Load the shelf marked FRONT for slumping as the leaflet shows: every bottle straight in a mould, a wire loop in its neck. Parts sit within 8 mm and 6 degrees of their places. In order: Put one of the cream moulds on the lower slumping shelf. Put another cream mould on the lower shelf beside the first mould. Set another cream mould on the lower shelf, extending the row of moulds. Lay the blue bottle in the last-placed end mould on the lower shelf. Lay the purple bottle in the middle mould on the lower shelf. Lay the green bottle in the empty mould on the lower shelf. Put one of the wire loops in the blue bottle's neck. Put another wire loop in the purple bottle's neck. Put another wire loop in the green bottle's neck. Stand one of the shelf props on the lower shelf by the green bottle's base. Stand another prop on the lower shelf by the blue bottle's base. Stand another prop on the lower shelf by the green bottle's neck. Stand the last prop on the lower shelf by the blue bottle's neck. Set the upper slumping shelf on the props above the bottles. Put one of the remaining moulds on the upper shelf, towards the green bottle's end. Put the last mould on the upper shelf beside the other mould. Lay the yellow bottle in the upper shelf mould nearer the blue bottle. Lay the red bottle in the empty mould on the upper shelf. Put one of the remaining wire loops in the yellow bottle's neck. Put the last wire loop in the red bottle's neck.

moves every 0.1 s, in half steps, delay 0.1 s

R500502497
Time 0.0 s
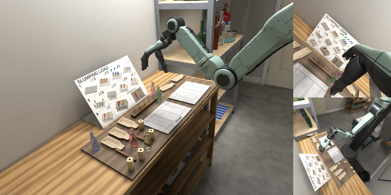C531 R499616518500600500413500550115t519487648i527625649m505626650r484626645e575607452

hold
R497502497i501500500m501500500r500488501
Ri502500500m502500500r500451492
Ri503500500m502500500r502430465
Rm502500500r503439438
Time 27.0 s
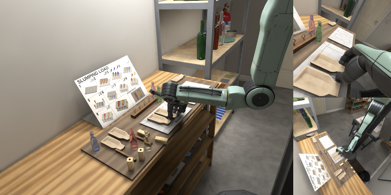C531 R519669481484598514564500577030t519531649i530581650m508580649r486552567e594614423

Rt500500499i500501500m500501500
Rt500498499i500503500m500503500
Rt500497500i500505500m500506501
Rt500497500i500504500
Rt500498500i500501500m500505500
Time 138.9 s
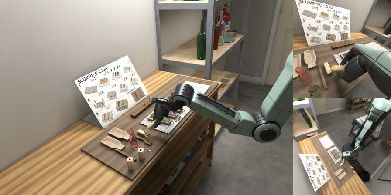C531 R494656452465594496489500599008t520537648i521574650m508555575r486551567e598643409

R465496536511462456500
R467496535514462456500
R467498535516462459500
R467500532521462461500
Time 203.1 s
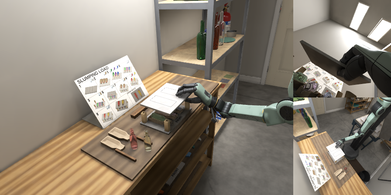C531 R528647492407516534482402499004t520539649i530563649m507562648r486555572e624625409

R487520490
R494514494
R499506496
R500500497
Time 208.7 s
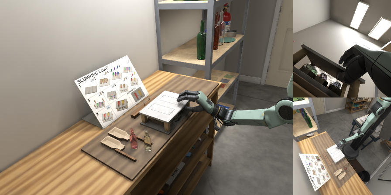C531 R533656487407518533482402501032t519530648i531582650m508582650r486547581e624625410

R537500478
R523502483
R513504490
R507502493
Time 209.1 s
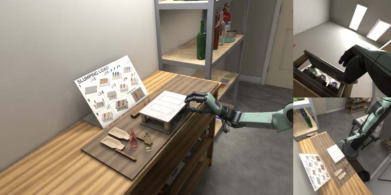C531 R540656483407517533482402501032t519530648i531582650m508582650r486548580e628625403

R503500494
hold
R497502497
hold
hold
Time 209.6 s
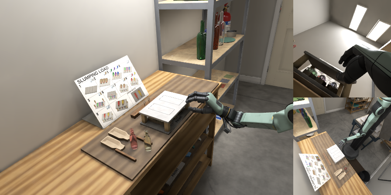C531 R542656483407517533482402501032t519530648i531582650m508582650r486548580e628625402

hold
hold
R496504499
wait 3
R496482499t500497500i500503500m500503500
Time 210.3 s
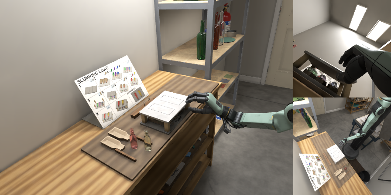C531 R541656483407517533482402501032t519530648i531582650m508582650r486548580e628625402

R494460497500498497500t500493500i500507500m500507500
R485446493497494491500t500490500i500510500m500510500
R476436490496490487500t500489500i500511500m500511500
R465436487496484482500t500490500i500510500m500510500
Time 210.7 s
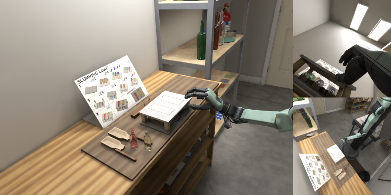C531 R540649482407521531479402502045t519524648i531588650m508588650r486548580e630625398

R449450482495476472500
R438460479494470467500
R433474479495468463500
R428488477498466460500
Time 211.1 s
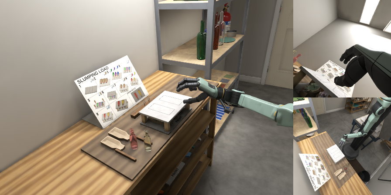C531 R530637478409540513460408500064t519515648i531598650m508598650r486548580e631625397

R423498474501462458500
R416508470505460453500
R412516469509460452500
R409520469512460452500
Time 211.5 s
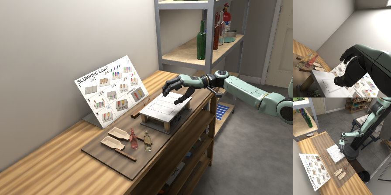C531 R515637471426567492435426483064t519515648i531598650m508598650r486548580e622625412

R410522467515460452500
R413522464518460455500
R414522463522460459500
R414522463525460462500
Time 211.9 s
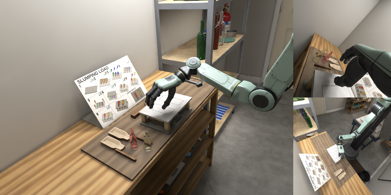C531 R497642464458589484423456454064t519514648i531598650m508598650r486548580e601619429

R420520463525464465500
R431518469525468471500
R447514473522474479500
R462510481516482488500
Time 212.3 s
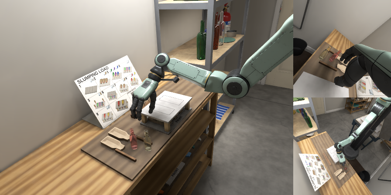C531 R481647456487599495432487428064t519515648i531598650m508598650r486548580e576606436

R476508487510490493500
R486506494507496496500
R492504497504498499500
R494502497
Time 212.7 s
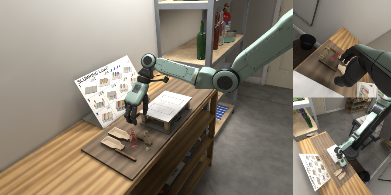C531 R476649454494600503439499421064t519515648i531598650m508598650r486548580e567600436

hold
hold
hold
hold
hold
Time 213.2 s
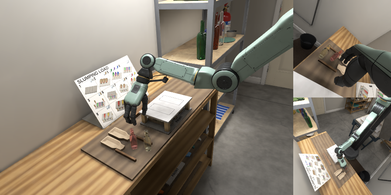C531 R475649454494600504439499421064t519515648i531598650m508598650r486548580e567600436

R499504499
hold
R499504499
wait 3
B506500500
B519500500
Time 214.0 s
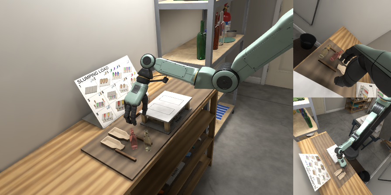C531 R475649454494600504439499421064t519515648i531598650m508598650r486548580e567600436

B533500500
R489512505500498497500 B541500500
B541500500
R496508510 B535500500
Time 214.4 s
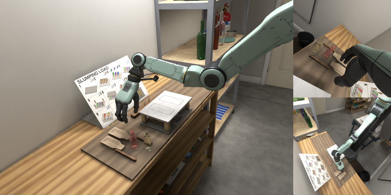C531 R462649460494600505440500420064t519515648i531598650m508598650r486548580e556600443

B523500500
hold
hold
hold
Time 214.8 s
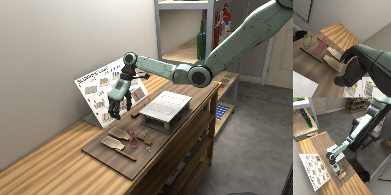C531 R455649468495600503440499420064t519514648i531598650m508598650r486548580e546600448

hold
hold
hold
hold
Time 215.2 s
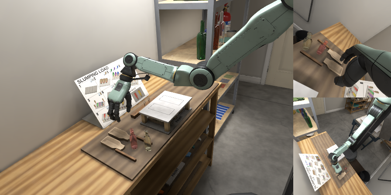C531 R455649463495600505440501420064t519515648i531598650m508598650r486548580e547600447

R501502513
hold
hold
R495518491
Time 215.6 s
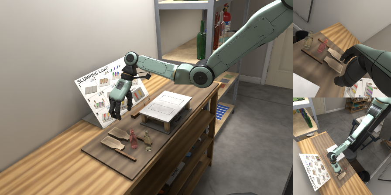C531 R456649466494600504440500420064t519514648i531598650m508598650r486548580e547599448

R496530484
R498536483
R497536491
R496532501
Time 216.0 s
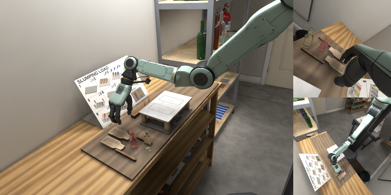C531 R455655464494600505440500420064t519515648i531598650m508598650r486548580e547600447

R497524506
R499516504
R499512501
hold
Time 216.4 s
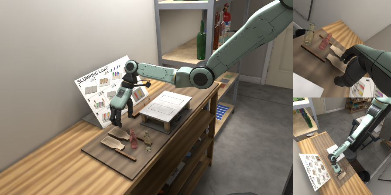C531 R455659465494600504440500420064t519515648i531598650m508598650r486548580e547600447

R496504493
hold
hold
hold
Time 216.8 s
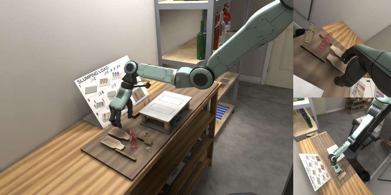C531 R455659464494600504440500420064t519515648i531598650m508598650r486548580e547600447

hold
R500502500
R499502499
hold
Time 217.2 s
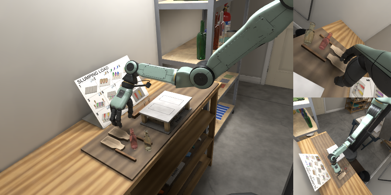C531 R455659465494600504440500420064t519514648i531598650m508598650r486548580e547600447

hold
hold
hold
R499520496
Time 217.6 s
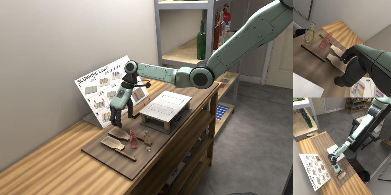C531 R455659465494600504440500420064t519515648i531598650m508598650r486548580e547600447

R499538493
R500546492
R499544496500498500500
R503532506
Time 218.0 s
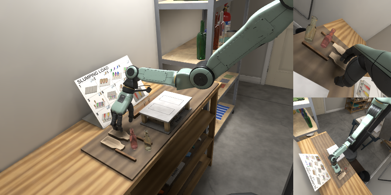C531 R455667464495600504440500420064t519515648i531598650m508598650r486548580e547600447

R505518514
R504510518
R500506520
R498504521
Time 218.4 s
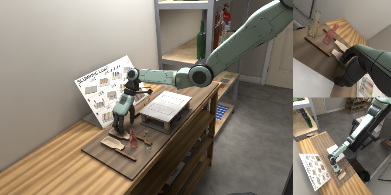C531 R456670467494600504440500420065t519514648i531599650m508599650r486548580e546599449

R495502521
R494494514m500498500
R491482503
R483478483504500501500
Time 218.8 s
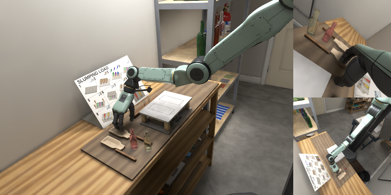C531 R456669471494600504440500420065t519514648i531599650m508598650r486548580e545596451

R474482464504500504500
R472490460504500504500
R472494466504500504500
R479498476503500503500
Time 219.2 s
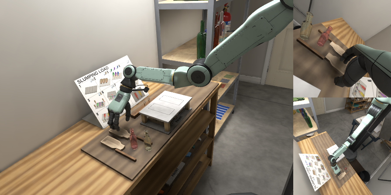C531 R451664464491599507440500420065t519514648i531598650m508598650r486548580e544598448

R488500484503500503500
R495502491
R494502494
R493500496
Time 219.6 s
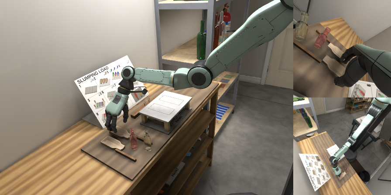C531 R449664462490599508440500420065t519514648i531598650m508598650r486548580e544599445

R494502494
hold
hold
hold
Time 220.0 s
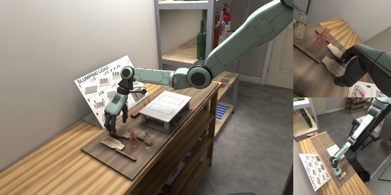C531 R448664461490599508440500420065t519514648i531598650m508598650r486548580e544598445

hold
hold
R497504497
R496504496
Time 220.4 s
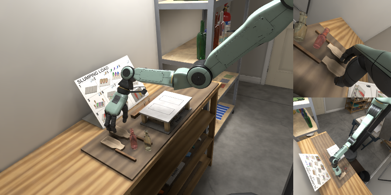C531 R448664461490599508440500420065t519514648i531598650m508598650r486548580e544598445

hold
hold
hold
R496520496501504501500
R493536493500506503500
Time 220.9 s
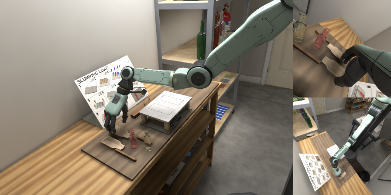C531 R448664461490599508440500420065t519514648i531598650m508598650r486548580e544598445

R494536494
R494528497500502500500
R496522499
R499514499
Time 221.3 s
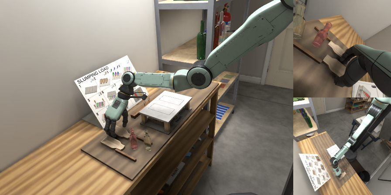C531 R447670460489599508438500422065t519514648i531598650m508598650r486548580e543598444

R500508500m500501500
hold
hold
hold
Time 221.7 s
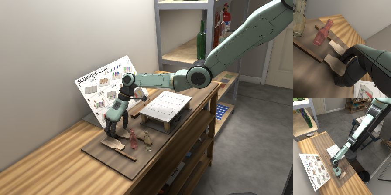C531 R447672460489599508438499422064t519514648i531598650m508598650r486548580e543598445

Rt500504500i500497500m500497500
Rt500505500i500495500m500495500
Rt500505500
Rt500504500i500495500m500495500
Rt500504500i500495500m500495500
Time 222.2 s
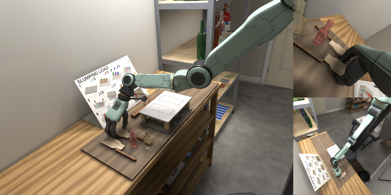C531 R447672460489599508438500422056t519519648i531594650m508593650r486548580e543598445

Ri500494500m500500499
Rt500499500i500494500m500501500
Rt500505499i499497499m500496499r500500499
Rt501513498i499494499m500492499r500500496
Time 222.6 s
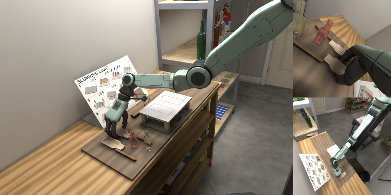C531 R447672460489599508438500422052t520519649i531590650m508592650r486548580e543598445

Rt501521497i499492498m500490498
Rt501519497i499491498r500500496
Rt501519497i499490498m500490498r500500497
R497494497r500500497
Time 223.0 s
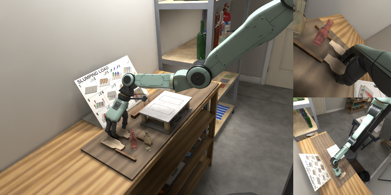C531 R447672460489599508438500422049t520522648i531590650m508590650r486548575e543598445

R499476499r500501497
R504452501r500501497
R514430506
R534424512r500501497
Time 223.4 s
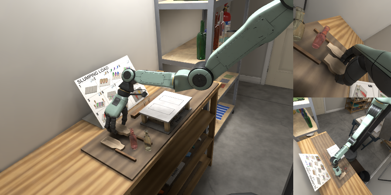C531 R448664460489599509438500422049t520522648i531590650m508589650r486549572e545600444

R558430520500498500500
R574442526
R590456533499498499500r500501498
R603468537
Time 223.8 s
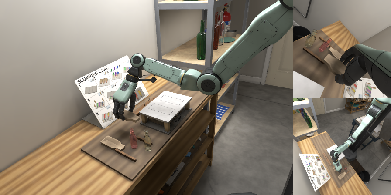C531 R462648466487599509438499421049t520522648i531590650m509589650r486550569e554606444

R610478539500498497500
R607486539500496497500
R597492534
R583498528
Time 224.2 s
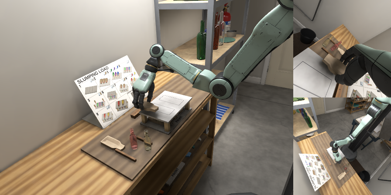C531 R485643475487599508440499420049t520522648i531590650m509589650r486551568e568613445

R563506522500498497500
R542510515
R524510508
R513510504
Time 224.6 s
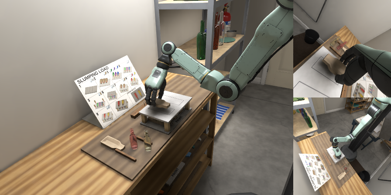C531 R498644480487599508441499420049t520522648i531590650m509589650r486551568e576616445

R506510500499500499500
R501508499
R500506500
R499506499
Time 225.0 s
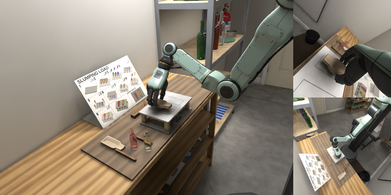C531 R500645481488599508441499420049t520522648i531590650m509589650r486551568e577617445

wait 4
R499500499
hold
hold
R500514497503496500500
